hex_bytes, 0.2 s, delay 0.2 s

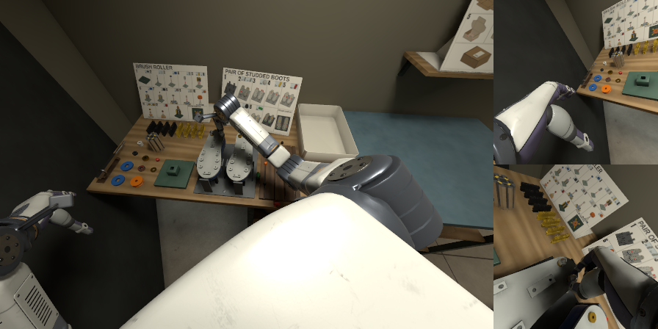R -124 539 575, 0 100 -1, -41 1 91, 3, tips 14 34 124, 16 59 125, 7 44 66, -10 40 59, -21 40 53. L -437 418 146, -5 98 20, 69 18 -70, 96, tips 15 12 123, 21 -106 124, 4 -106 125, -13 -107 122, -28 -104 102. Base. Head -40 54. Camera 671, 0 81 58, 100 0 0

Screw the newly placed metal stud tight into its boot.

8008038017FE80ECC0FFF80D80880580080080080180E7F7800800800800800800800800800800800800000800800800800800800800800800800800800800800800800800800800800
